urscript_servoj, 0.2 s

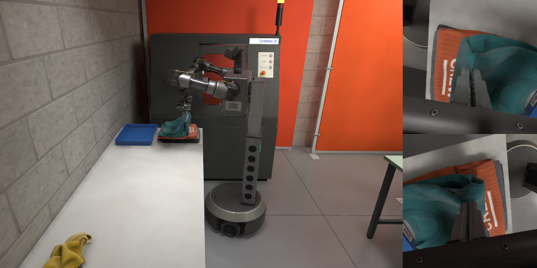R joints 107 10 -113 101 -68 16 76, 486 -82 213, -6 -1 -100, -97 -25 6, 2. L joints 106 17 -113 116 -65 10 112, 439 118 200, -6 -2 -100, 97 25 -6, 4. Torso joints 795. Base. Camera -196 2080 934, 23 -89 -39, -97 -25 1
servoj([1.8599, 0.1674, -1.9643, 1.7679, -1.1916, 0.2744, 1.3339]) # right
rq_move(251) # right
servoj([1.8570, 0.2891, -1.9772, 2.0206, -1.1414, 0.1693, 1.9498]) # left
rq_move(245) # left
set_torso([0.795])
set_base([0.000, 0.000, 0.0000])

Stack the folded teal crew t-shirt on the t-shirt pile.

servoj([1.8223, 0.1564, -1.9790, 1.7573, -1.1881, 0.2639, 1.3319]) # right
rq_move(255) # right
servoj([1.8170, 0.2908, -1.9852, 2.0101, -1.1272, 0.1551, 1.9375]) # left
rq_move(255) # left
